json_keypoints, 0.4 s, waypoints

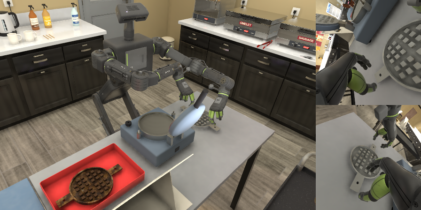R 428 152 74, 0 -1 -100, 100 2 0, 71, tips 15 4 124, 24 90 125, 6 90 125, -10 40 66, -22 39 60. L 668 160 70, 33 0 -95, -3 100 -1, 49, tips 15 -15 125, 24 -78 125, 6 -79 126, -10 -40 66, -21 -40 60. Base. Camera 1234 -796 877, -62 55 -56, 64 77 4
{"right": {"points": [427.7, 152.7, 194.2, 382.1, 150.6, 74.3, 473.0, 152.5, 74.2], "thumb": [14.6, 3.9, 124.3], "index": [23.7, 89.9, 125.4], "middle": [6.2, 89.8, 125.1], "ring": [-9.6, 39.8, 65.6], "little": [-21.7, 39.2, 59.5]}, "left": {"points": [628.8, 159.8, 183.0, 666.8, 194.2, 69.2, 669.0, 125.6, 69.9], "thumb": [15.3, -14.8, 124.5], "index": [23.8, -78.2, 125.3], "middle": [6.2, -78.6, 125.7], "ring": [-9.8, -40.1, 66.2], "little": [-21.1, -39.5, 59.7]}, "base": [0.0, 0.0, 0.000]}

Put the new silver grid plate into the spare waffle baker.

{"right": {"points": [428.1, 155.1, 151.5, 382.8, 154.5, 31.5, 473.6, 156.1, 31.6], "thumb": [14.6, 4.9, 124.3], "index": [23.7, 90.1, 125.4], "middle": [6.2, 89.9, 125.1], "ring": [-9.6, 40.0, 65.3], "little": [-21.6, 39.3, 59.6]}, "left": {"points": [631.0, 159.2, 141.2, 671.2, 194.2, 28.3, 672.1, 125.3, 28.3], "thumb": [15.3, -14.2, 124.6], "index": [23.8, -78.5, 125.2], "middle": [6.2, -78.5, 125.6], "ring": [-9.8, -40.1, 65.6], "little": [-21.7, -39.6, 59.2]}}
